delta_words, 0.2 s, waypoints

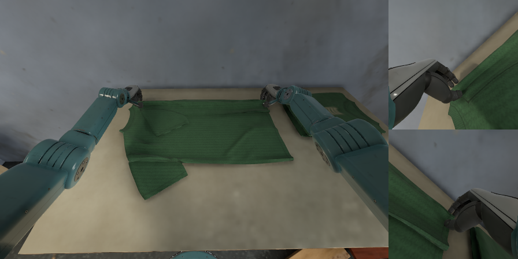R 349 484 617, 0 94 35, 0 -35 94, 19, tips 15 30 124, 21 64 125, 4 64 125. L -275 485 611, 0 94 34, 0 34 -94, 19, tips 15 -30 124, 21 -64 125, 4 -64 125. Base. Head 0 49. Camera 513, 0 75 66, 100 0 0

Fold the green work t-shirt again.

R up 1 open 7t500496500i500503500m500504500 L up 1 open 6t500502500i500497500m500496500 B500500500
